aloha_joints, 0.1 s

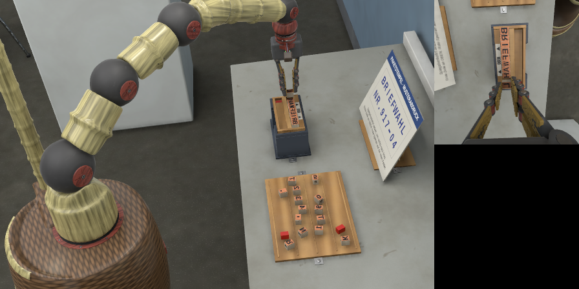R joints -21 54 14 49 0 63 -46, 775 292 152, 0 0 -100, -92 38 0, 21. Torso joints 278. Camera 6 -1232 1385, 24 73 -64, 90 -41 -13
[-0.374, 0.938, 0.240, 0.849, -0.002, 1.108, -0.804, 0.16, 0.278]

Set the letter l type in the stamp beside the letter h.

[-0.374, 0.948, 0.246, 0.849, -0.002, 1.094, -0.812, 0.10, 0.278]
